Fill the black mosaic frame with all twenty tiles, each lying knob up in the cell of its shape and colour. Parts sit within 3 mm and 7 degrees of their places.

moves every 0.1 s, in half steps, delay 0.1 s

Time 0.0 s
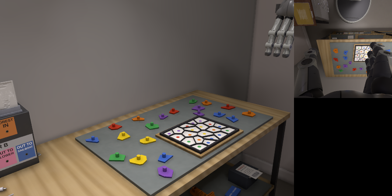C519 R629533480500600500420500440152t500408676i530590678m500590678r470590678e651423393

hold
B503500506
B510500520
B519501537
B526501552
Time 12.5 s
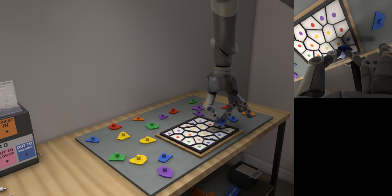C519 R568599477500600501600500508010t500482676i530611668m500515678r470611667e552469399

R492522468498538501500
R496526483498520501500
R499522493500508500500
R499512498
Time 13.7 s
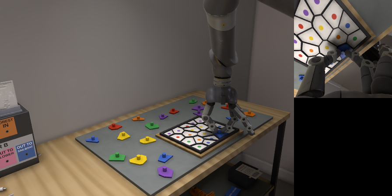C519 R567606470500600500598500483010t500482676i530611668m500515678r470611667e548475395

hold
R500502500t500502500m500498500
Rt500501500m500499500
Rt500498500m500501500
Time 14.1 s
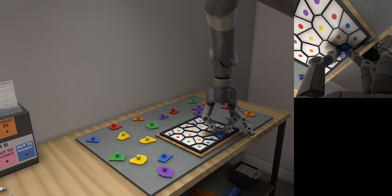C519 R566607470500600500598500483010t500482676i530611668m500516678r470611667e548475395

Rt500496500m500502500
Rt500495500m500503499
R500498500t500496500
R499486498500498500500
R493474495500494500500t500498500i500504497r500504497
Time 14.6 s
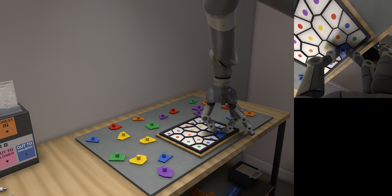C519 R567607470500600500598500483016t500479676i530611668m500518677r470611667e548475395

R478470479500480500500t500499500i500509494m500501500r500508494
R460474460500466500500i500511492m500501501r500510492e519476456
R441480442499450498500i500508493m500501501r500509493e522474441
R424486428499434498500i500504496r500506495e527472437
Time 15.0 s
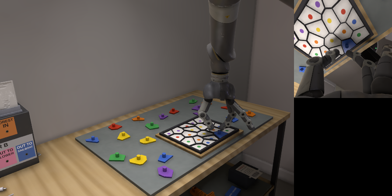C519 R562601466500600500600500498019t500477676i530619662m500519677r470618662e552470389

R415492420500426500500i500504496e529474441
R411496418498424501500i500505496r500502499e527478447
R409498416498424501500
R408500415500422500500i500505496
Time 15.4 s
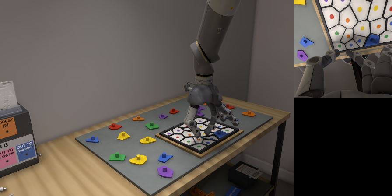C519 R544599449500600500587500550020t500477676i530621661m500520678r470624657e558464376

R411502415500422500500i500502498
R412504417498424501500
R417508423498430501500
R428514433498440501500i500502498
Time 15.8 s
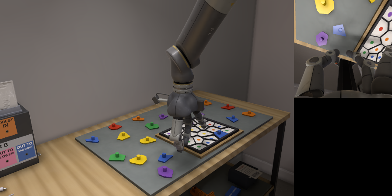C519 R521599427500600500537500593020t500477676i530623659m500520678r470625657e562463367

R446518449498454501500e491516489
R462518466498468501500i500503497
R482512484498486501500
hold
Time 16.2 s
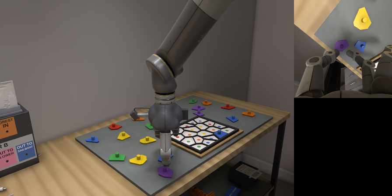C519 R510603417501600500505500600020t500477676i530622659m500520678r470624657e560466366

hold
hold
R500514500
R498526501
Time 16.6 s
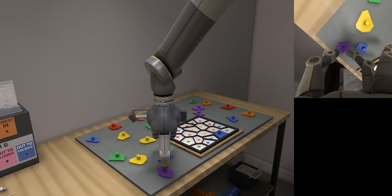C519 R510603417500600500506500600020t500477676i530622659m500520678r470624657e560466366

R498528501
R498522501t500504500i500502498m500495500
R500514500
Rt500505500m500494500
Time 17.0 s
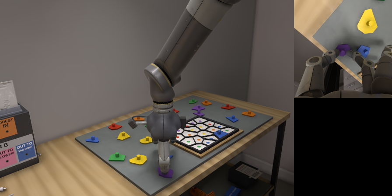C519 R510609417500600500506500600016t500479676i530622660m500518678r470624657e557470367

R503502500t500505500i500503497m500494500
Rm500494500
Rt500502499i500502498m500496498r500499501
Ri500499500m500496497r500496503
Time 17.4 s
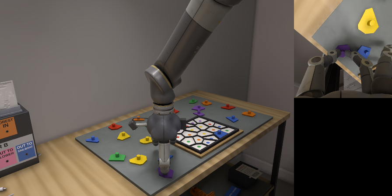C519 R510609417500600500506500600009t500482676i530621660m500514679r470624657e557470367

Ri500499501r500495505
Ri500499501r500494505
Rr500493505
hold
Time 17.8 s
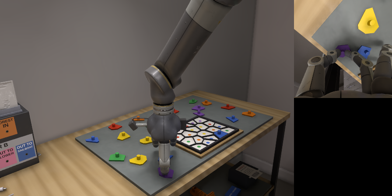C519 R510610417500600500506500600010t500482676i530618663m500514678r470619662e557470367

Ri500499501m500496499r500495503
R500498500r500496503
R500494500
R500480503500498500500
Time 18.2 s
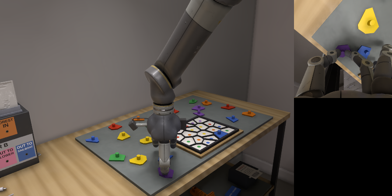C519 R510609417500600500506500600010t500482676i530617663m500515678r470612666e557470367

R502466506500492500500
R505460516500478500500
R509464534500464500500
R513472551500446500500
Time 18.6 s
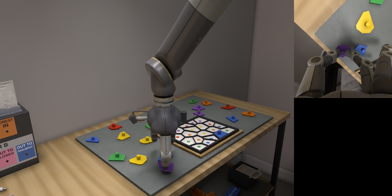C519 R510603419500600500498500600010t500482676i530617664m500514678r470611668e559465369

R517480563500430500500
R521488570500422500500e502476573
R521494573500420500500
R521498573502418499500
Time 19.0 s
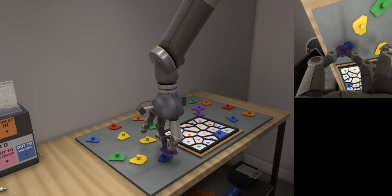C519 R515598434500600500443500582010t500482676i530617664m500514678r470611668e561457387

R521498573500416500500
R522500575500416500500
R519500575500418500500
R521500573500418500500
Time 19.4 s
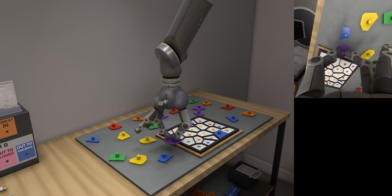C519 R519598448500600500408500539010t500482676i530617664m500514678r470611668e563454401

R521500573500418500500e517498571
R521498573500418500500e518500567
R521500573500418500500e522500569
R520502569501422502500
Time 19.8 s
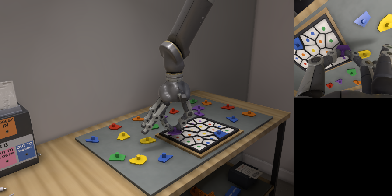C519 R523598465500600500403500476010t500482676i530617664m500514678r470611668e567454418

R517504563501428502500
R515510550500444500500
R510518535500460500500
R506524521502476499500
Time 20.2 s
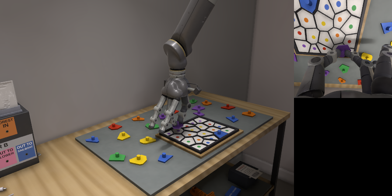C519 R527599479500600500429500430010t500482676i530617664m500514678r470611668e571455432

R503524510503488500500
R501516502
R500506500500500500500
hold
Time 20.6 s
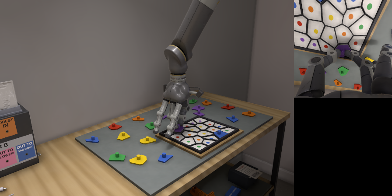C519 R528604481500600500438500421010t500481676i530617664m500514678r470611668e571458436

hold
R500504500
R500508500
R500510500
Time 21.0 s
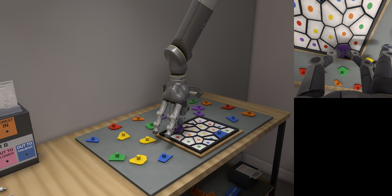C519 R528605482500600500438500422010t500481676i530617664m500514678r470611668e570459437

R500510500
hold
hold
hold
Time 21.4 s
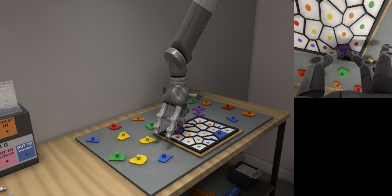C519 R528607482500600500438500422010t500482676i530617664m500514678r470611668e570460437

R500502500t500501499m500498499
Rt500501500m500499500
Rt500498500m500502500
R500500500500498500500t500497500m500503500
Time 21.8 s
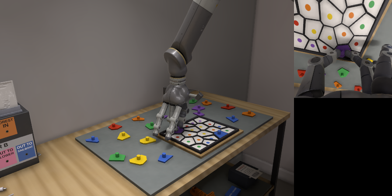C519 R528607482500600500438500422011t500481676i530617664m500515678r470611668e570460437

Rt500496500m500504500
R500496500
R498486501
R494474502i500503498m500502500r500505496
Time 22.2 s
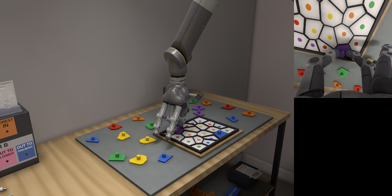C519 R527605482500600500439500421018t500477676i530617664m500519678r470611668e570459437

R473470509501498502500i500505496r500509493
R450472515503496503500i500506495r500511492
R427480521503494503500i500505495m500501500r500509493e478520495
R409486527502492506500i500503497e469534500
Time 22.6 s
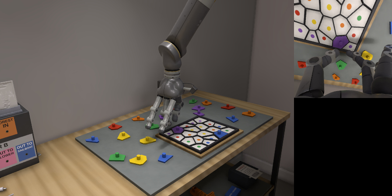C519 R517600485498600502441500419020t500477676i530622659m500520678r470623659e568460436

R397492529503492507500i500503497r500502498
R394496531505492506500r500504496
R391500531505492506500
R390502532505492509500i500505496
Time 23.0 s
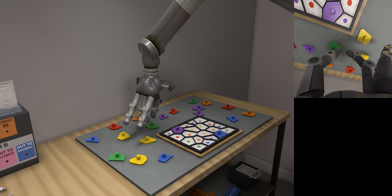C519 R494598492494600504446500416020t500477676i530621660m500521678r470622660e560472438

R393502533505490509500
R396502533505490509500i500503497
R407508529505492509500
R424512523503494507500
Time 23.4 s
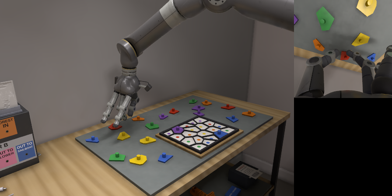C519 R473599498489599506451500413020t500477676i530625657m500521678r470622660e555486441

R437514520505496506500
R450520517504496505500
R468518511
R487510506
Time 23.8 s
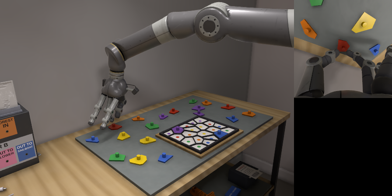C519 R460603502486599507454500411020t500477676i530625656m500521678r470622660e550510444

hold
R501498502500500503500
hold
hold
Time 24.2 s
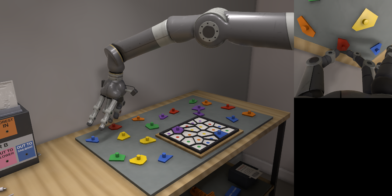C519 R460603502485599507454500411020t500477676i530625656m500521678r470622660e550510445

R500514497
R501526494
R500528497500500497500
R499520498t500504500m500495500r500503497
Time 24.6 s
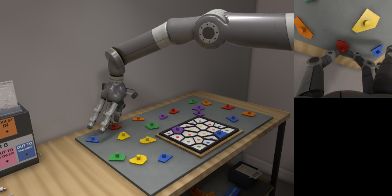C519 R460607501486599507454500411020t500477676i530625656m500521678r470622660e550514445

R500514500
R500506500t500504500m500495500
Rt500504500m500494500
Rt500504500m500495500
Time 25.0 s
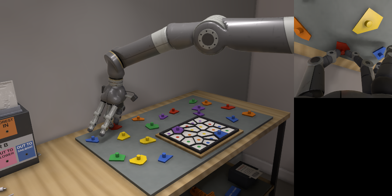C519 R460609501486599507454500411010t500481676i530625656m500515679r470621660e550516445

Rt500501500i500499501m500498499
Rt500502499i500495504m500496498r500501499
Ri500493506r500499501
Rt500504499i500493506m500494498r500498501
Ri500493506r500498501
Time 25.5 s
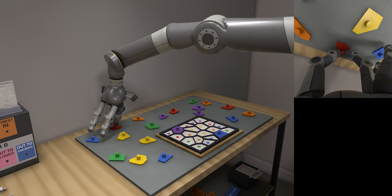C519 R460609501486599507454500411009t500482676i530620661m500514678r470619662e550516445

Ri500493505
Ri500496503r500494504
hold
R500496500i500498501r500495504
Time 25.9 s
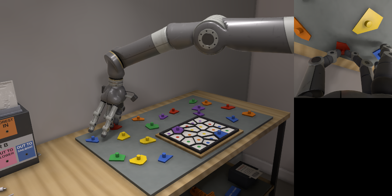C519 R460609501486599508454500411009t500482676i530613666m500514678r470613666e550516445

R502480499500502500500
R506464498500506500500
R515456493500522500500
R527460486500540500500
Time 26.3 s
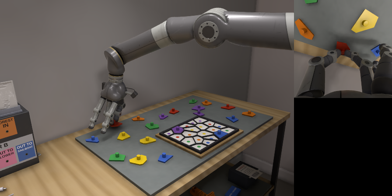C519 R461603501487599508447500415009t500482676i530611667m500514678r470611668e550506443

R539470479500558500500e499410454
R551480474500574500500e494422445
R557488472500584500500e492438439
R559492471499588498500
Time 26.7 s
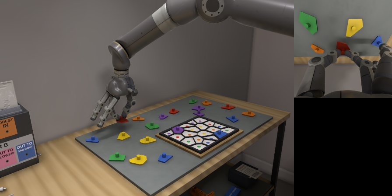C519 R472598495492599514411499454009t500482676i530611667m500514678r470611668e549489432

R560498469499590498500
R560500469499588498500
R560500469500588497500
R559500471500590497500
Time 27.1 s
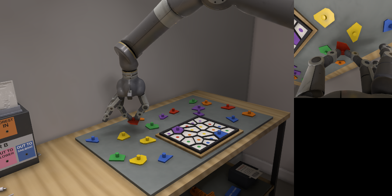C519 R484598490501599516401499512009t500482676i530611667m500514678r470611668e548483423

R559502471499590498500e491496454
R560500472499590498500e492498458
R560500472499588498500e497496464
R560500472499588498500e498496468
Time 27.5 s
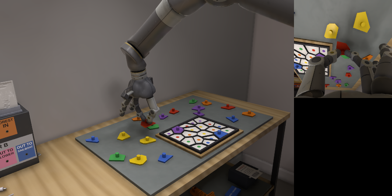C519 R497598483511599511432499573009t500482676i530611667m500514678r470611668e547481412

R560500472499588498500
R560500472499588498500
R561500471499588498500
R561500474499588498500
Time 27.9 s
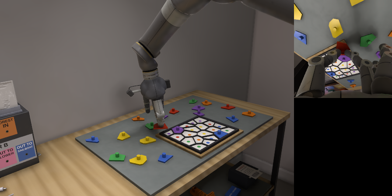C519 R512598476515599500502500600009t500482676i530611667m500514678r470611668e547478404

R558502473499584498500e500498474
R552506476500576500500e498502476
R542512482500560500500
R531516488499542498500
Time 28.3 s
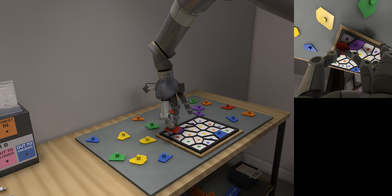C519 R524599470512599491557500582009t500482676i530611667m500514678r470611668e547478399

R518524493499524498500
R507526497499512498500
R503516497
hold
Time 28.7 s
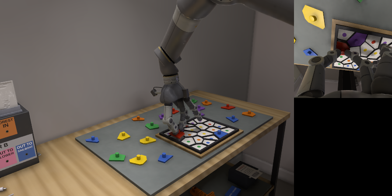C519 R526604469512599489567500574009t500482676i530611667m500514678r470611668e546480399

hold
R500500500
hold
R498504501
R498508501
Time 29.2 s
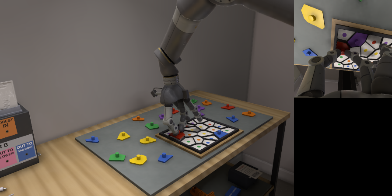C519 R526604469512599489566500575009t500482676i530611667m500514678r470611668e545481400

R500510500
R500510500501500502500
hold
R500502500
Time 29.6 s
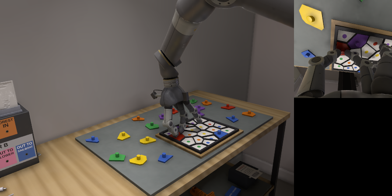C519 R526606469512599489566500575009t500482676i530611667m500514678r470611668e545482400

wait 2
Rt500503499m500496499
R500502500t500501500m500499500
Rt500499500m500501500
Rt500497500m500502500
R501500502t500496500m500503500
R500496500t500495500m500504500
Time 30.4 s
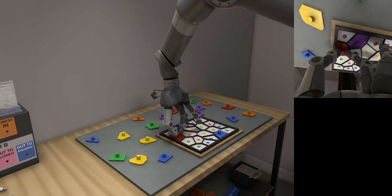C519 R526606469511599489566500575012t500481676i530611667m500516679r470611668e545482400

R497486500t500495500i500507495m500505500r500506495
R493476501500498500500t500498500i500510493r500510493
R473472501503496503500i500510492m500501500r500511492
R450474502504494505500t500501500i500507494r500508494
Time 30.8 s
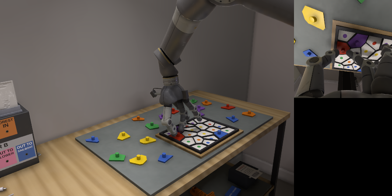C519 R525603469511599490566500575021t500476676i530619662m500521679r470618662e546480399

R424480502505490506500
R404486503508486509500i500503498r500502498e490522490
R394494503509484511500
R389496502509486511500
